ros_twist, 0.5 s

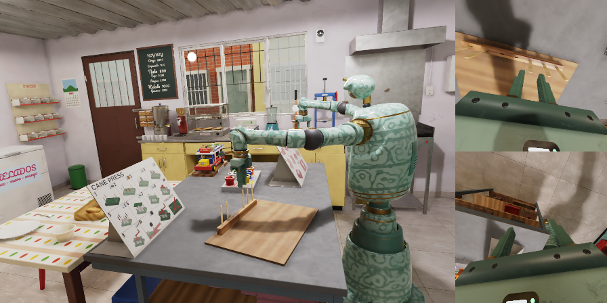R 592 -392 1077, 0 0 -100, -62 -78 0, 69. L 432 673 1014, 1 -1 -100, 13 -99 1, 27. Base. Camera -239 1610 1413, 61 -77 -21, -79 -61 -7

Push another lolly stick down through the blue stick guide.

right_twist: {linear: {x: 0.000, y: 0.000, z: 0.000}, angular: {x: 0.00, y: 0.00, z: 0.00}}
right_gripper: {position: 0.069}
left_twist: {linear: {x: 0.000, y: 0.002, z: -0.076}, angular: {x: 0.00, y: 0.00, z: 0.00}}
left_gripper: {position: 0.027}
cmd_vel: {linear: {x: 0.000, y: 0.000}, angular: {z: 0.000}}
